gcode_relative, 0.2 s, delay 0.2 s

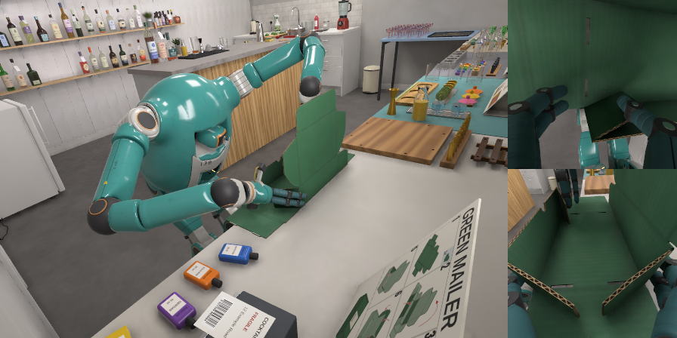R 503 -72 832, 2 88 -47, 100 -1 1, 126, tips 0 -91 134, 12 84 139, -12 81 142. L 452 157 846, 2 -21 -98, 0 -98 21, 65, tips 0 42 145, 12 -40 146, -12 -40 147. Base. Camera 980 -674 1326, -61 64 -47, 76 64 -11

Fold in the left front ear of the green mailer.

T1 M100 (thumb) 0.0 -1.1 -0.8
T1 M100 (index) 0.0 -7.1 3.6
T1 M100 (middle) 0.0 2.7 -1.0
T2 G91 G1 X30.8 Y42.8 Z3.2 A0.8 B-7.1 C1.9 S66.1
